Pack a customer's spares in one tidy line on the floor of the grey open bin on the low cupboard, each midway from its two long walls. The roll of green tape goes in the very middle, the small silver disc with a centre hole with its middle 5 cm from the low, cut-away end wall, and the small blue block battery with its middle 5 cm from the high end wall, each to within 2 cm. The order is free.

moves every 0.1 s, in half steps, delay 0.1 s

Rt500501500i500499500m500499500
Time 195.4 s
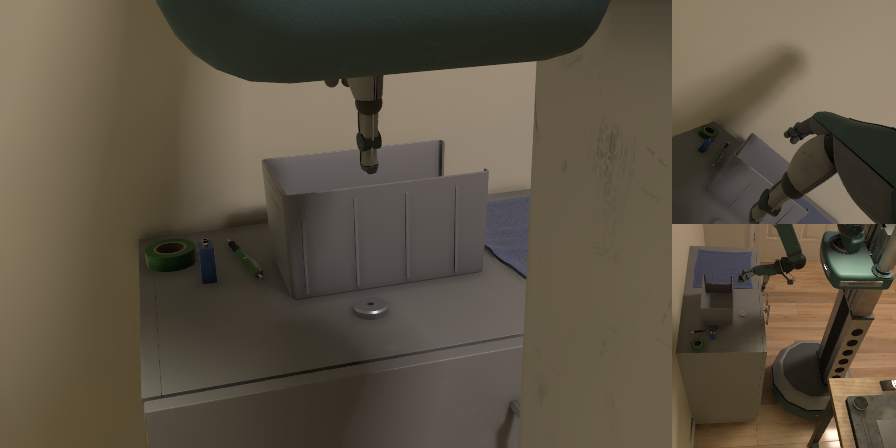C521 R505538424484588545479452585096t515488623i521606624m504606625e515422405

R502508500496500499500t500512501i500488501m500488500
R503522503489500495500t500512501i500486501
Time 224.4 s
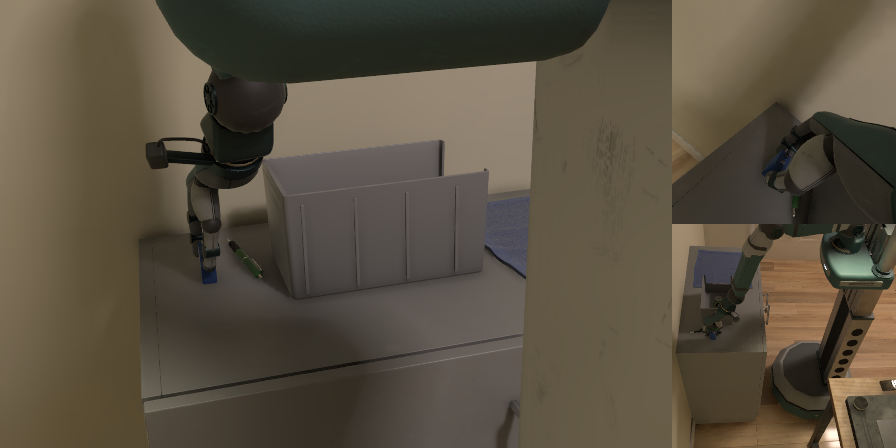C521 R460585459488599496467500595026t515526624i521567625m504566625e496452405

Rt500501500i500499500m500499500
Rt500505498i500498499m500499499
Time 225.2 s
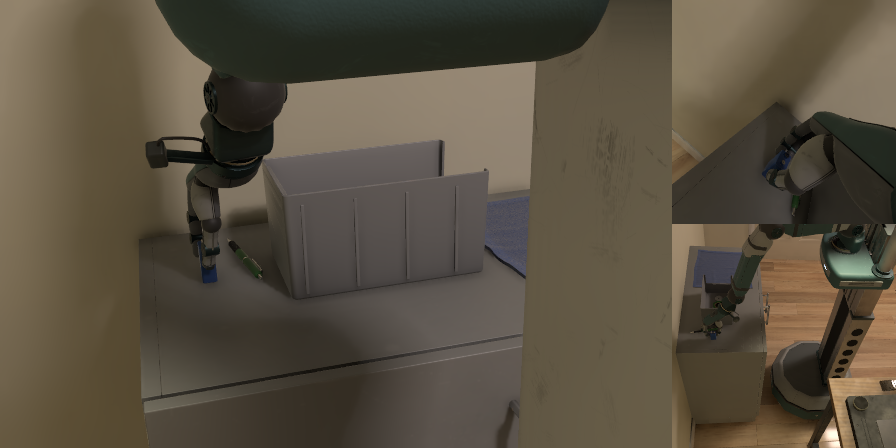C521 R461584459488599496467500595022t516528624i521566625m504564625e496451405

R520416500500504500500
R526404502500504500500
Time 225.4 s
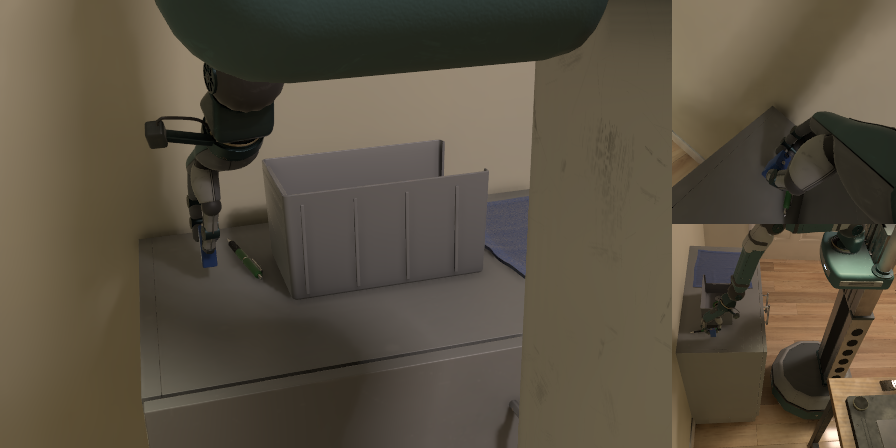C521 R462578459488599496468500595022t516528624i521566625m504564625e497445405

R530402503498506500500
R538406504498506500500
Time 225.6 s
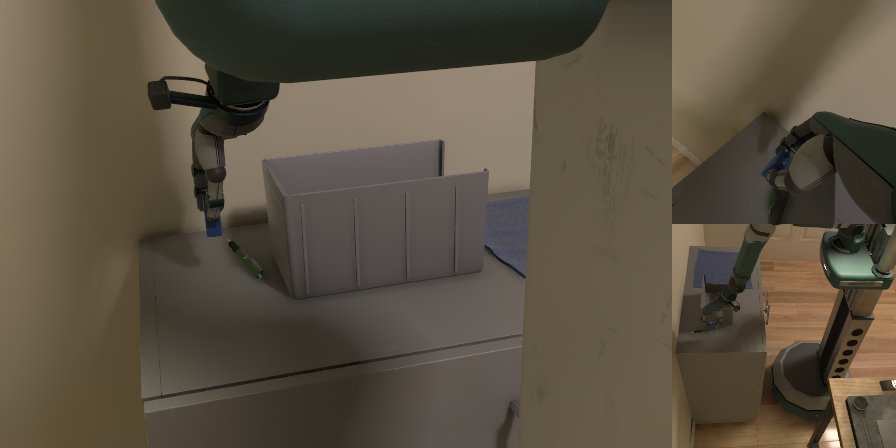C521 R464568459488599497469500595022t516528624i521566625m504564625e499435404

R546412504500508500500
R564428508500512500500
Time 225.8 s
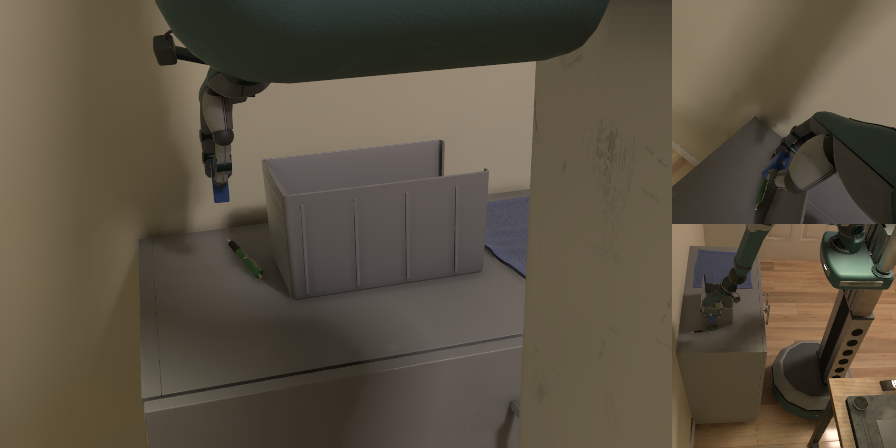C521 R468558460488599496472500596022t516528624i521566625m504564625e502426402

R578446509498514500500
R590476510498518500500
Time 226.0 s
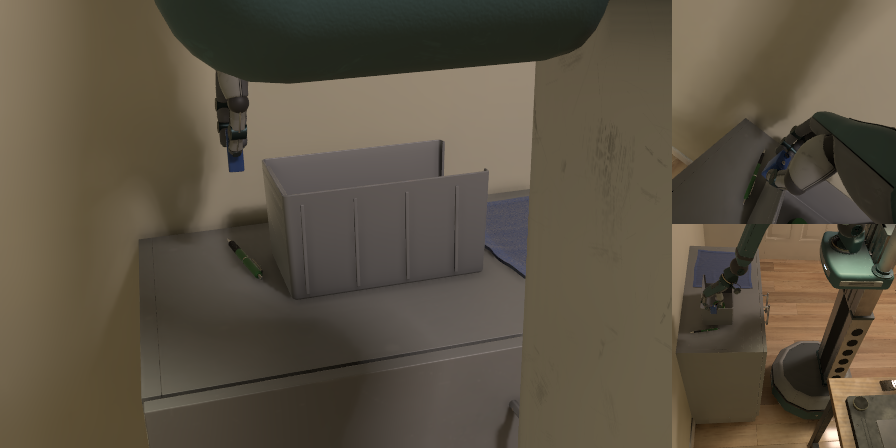C521 R473550460488599497475500597022t516528624i521566625m504564625e506419400

R592502510500518500500
R576520509500514500500
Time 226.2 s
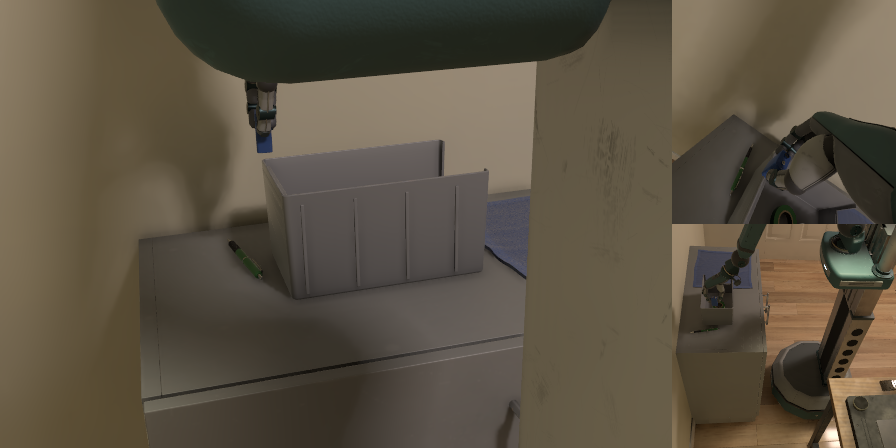C521 R482547461488599498482500598022t516528624i521566625m504564625e511415400

R554522508500510498500
R530516503
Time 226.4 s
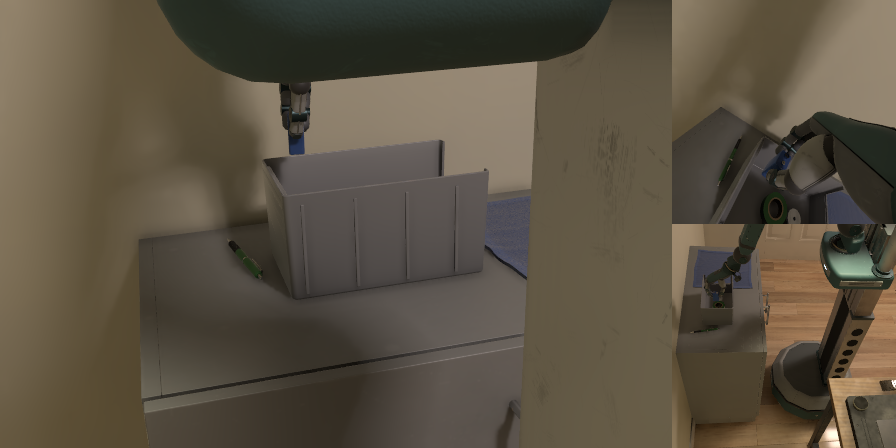C521 R490549462487599498487500599022t516528624i521566625m504564625e514416402

R512506501500502500500
hold
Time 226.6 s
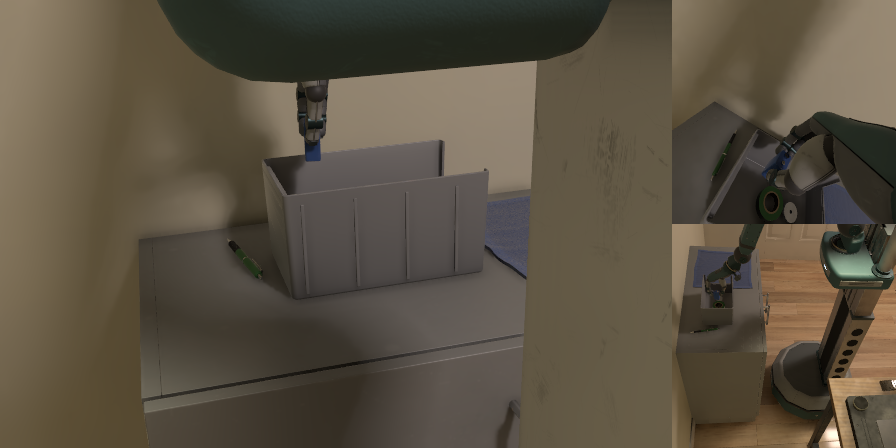C521 R494551463488599499489500599022t516528624i521566625m504564625e516417403

hold
R502528502
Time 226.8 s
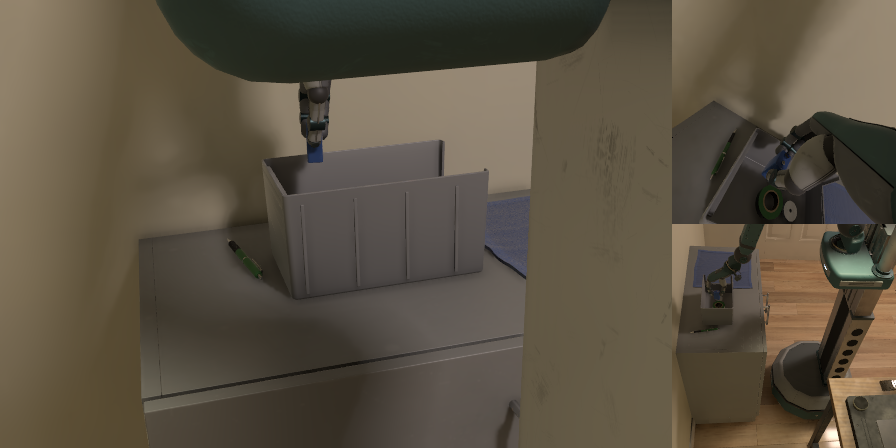C521 R494551462488599499489500599022t516528624i521566625m504564625e516417403

R502562502
R502592500
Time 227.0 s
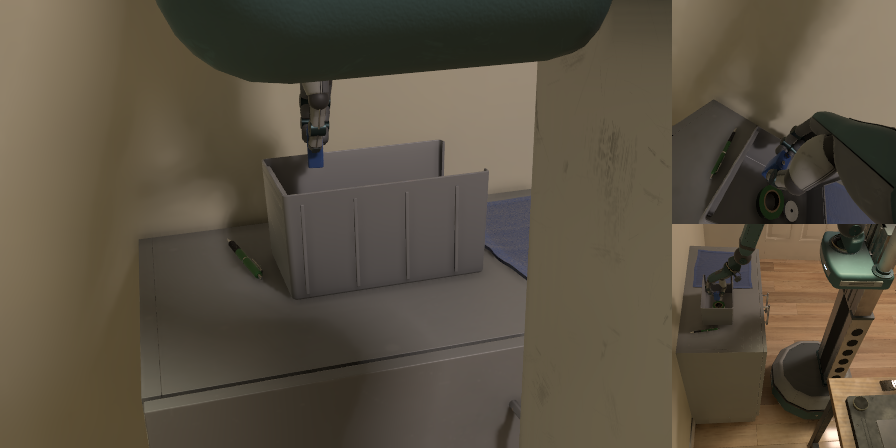C521 R494555463488599499489500599022t516528624i521566625m504564625e516419404

R500602500500500500500
R500604500
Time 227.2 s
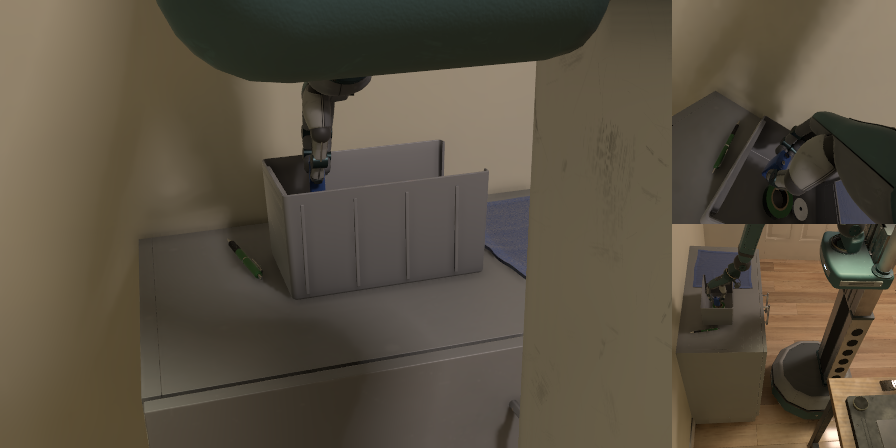C521 R494565463488599498489501599022t516528624i521566625m504564625e515427407

R500598500
R502578500
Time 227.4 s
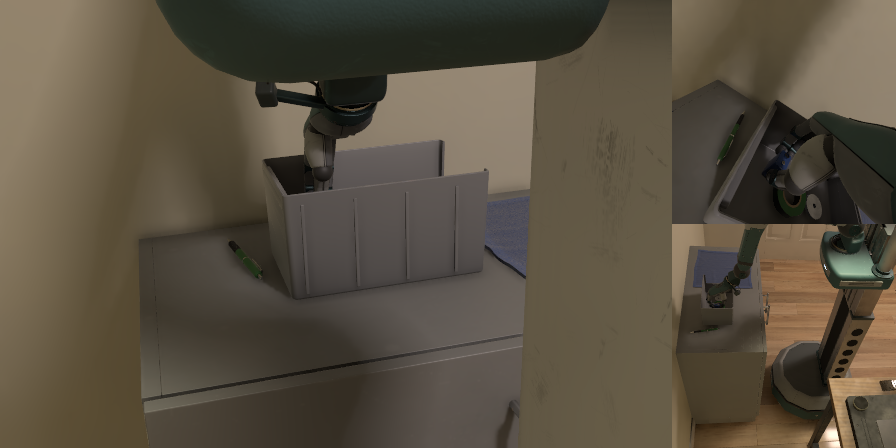C521 R494575463488599498489501599022t516528624i521566625m504564625e514436410

R502550500
R502524500
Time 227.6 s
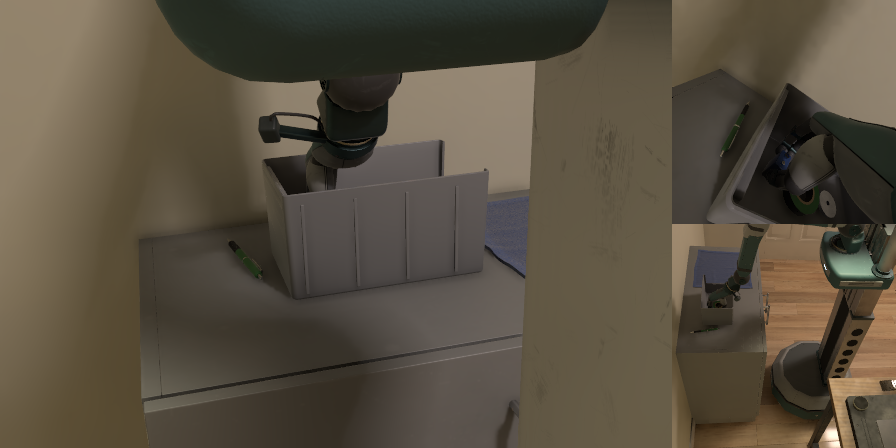C521 R494583463488599498489501599022t516528624i521566625m504564625e514445412

hold
hold
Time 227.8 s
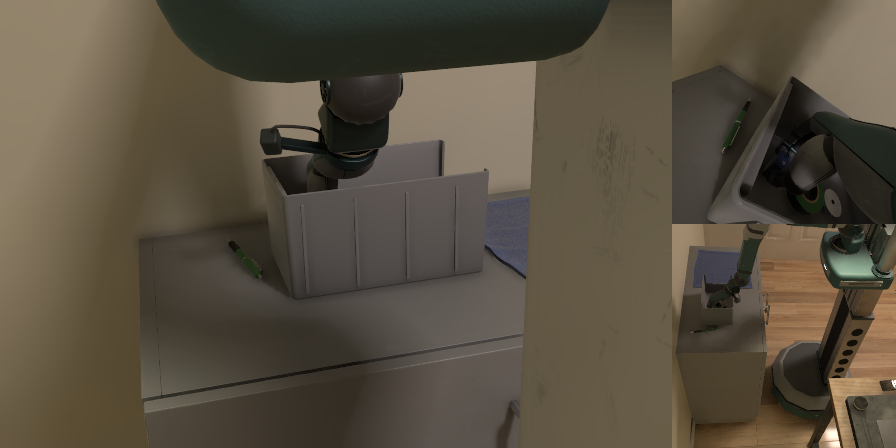C521 R494585463488599498490500599022t516528624i521565625m504564625e514448412

R500500500t500507499i500496499m500497499
R500498500t500502500i500499500m500499500
Rt500499500i500501500m500501500
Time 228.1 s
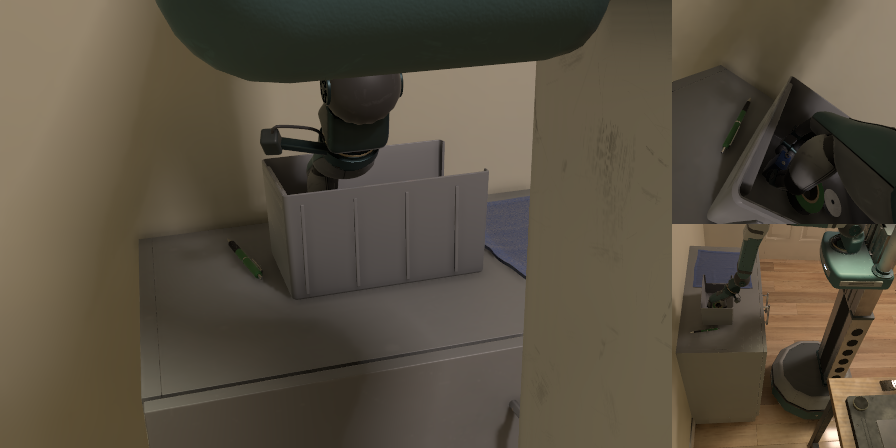C521 R494585463488599499490500599023t515527624i521565625m504564625e514448412

R500494500t500497500i500503500m500503500
R502474498t500495500i500505500m500505500
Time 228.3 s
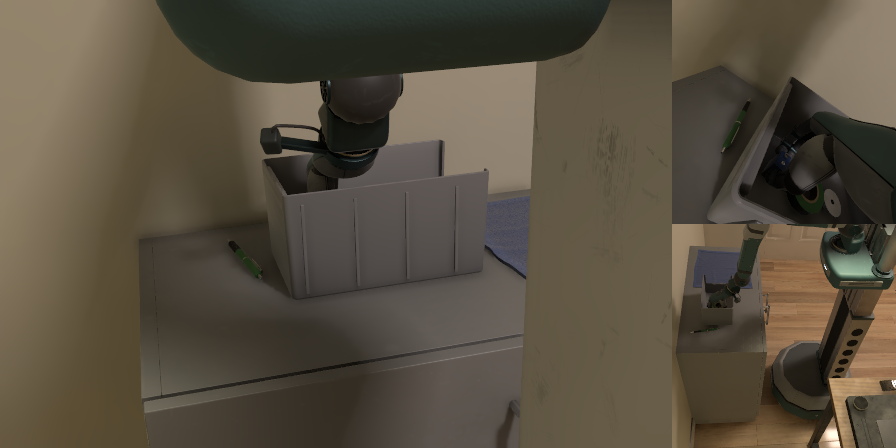C521 R494584463488599498490500599025t515526624i521567625m504565625e514448412

R504450499t500484500i500517500m500518500
R509428498500500498500t500484500i500517500m500519500
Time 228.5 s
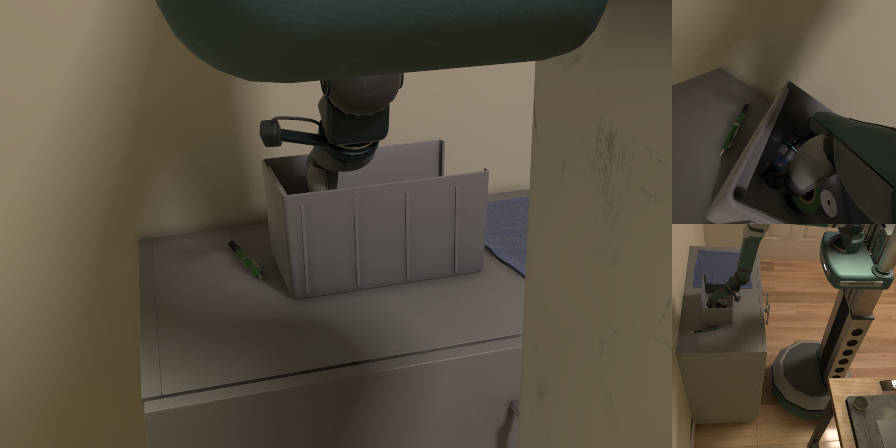C521 R495581463488599499490500599032t515523624i521570625m504569625e514446412

R513412497i500512500
R522406495501500496500
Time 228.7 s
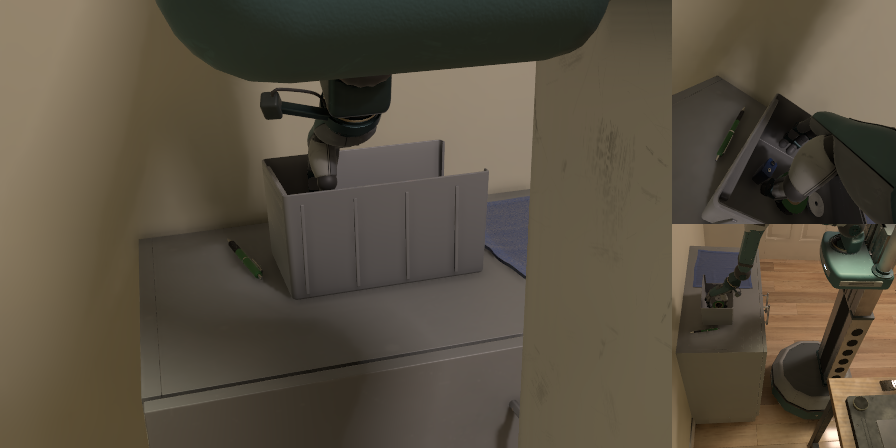C521 R495573463488599499489500599057t515511624i521583625m504583626e515439411

R528406494
R535412491499500494500
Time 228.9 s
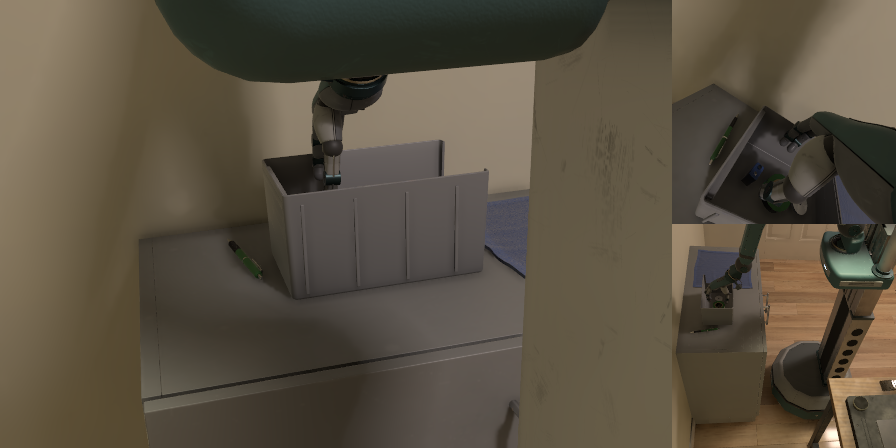C521 R498563462489599500489499599062t515508624i521585625m504586625e516430409

R539418492499500494500
R537436492501500494500
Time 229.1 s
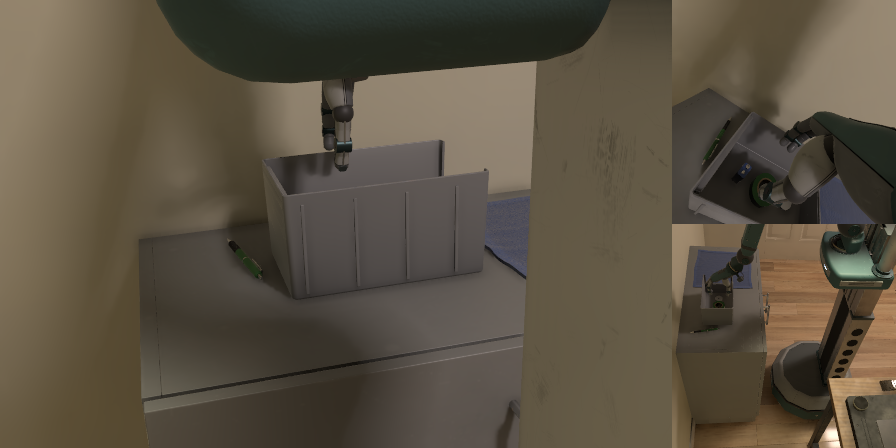C521 R502554461491600499489500599063t515508624i521585625m504586625e519421406

R530454494501500496500
R517478498
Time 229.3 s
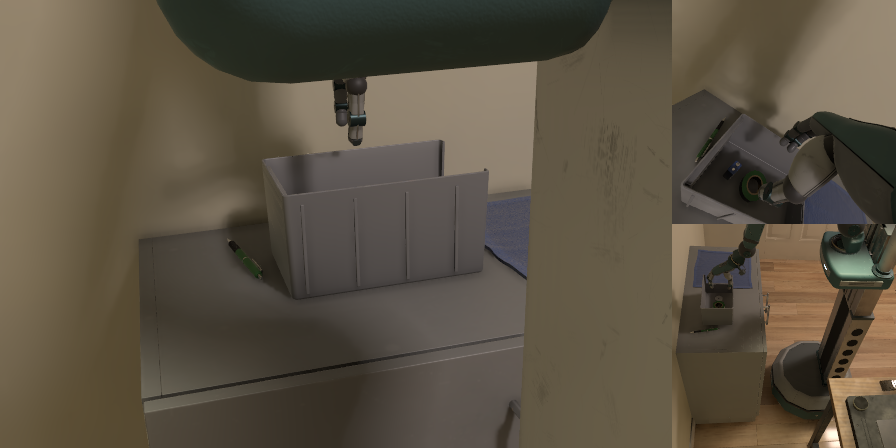C521 R505548460493600500489499599063t515508624i521585625m504586625e521414403

hold
hold
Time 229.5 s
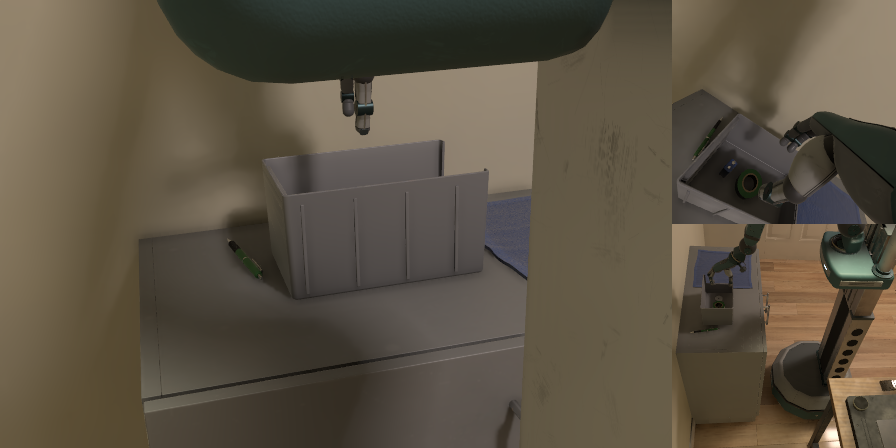C521 R507546460494600500490499599063t515508624i521585625m504586625e523412401

hold
hold
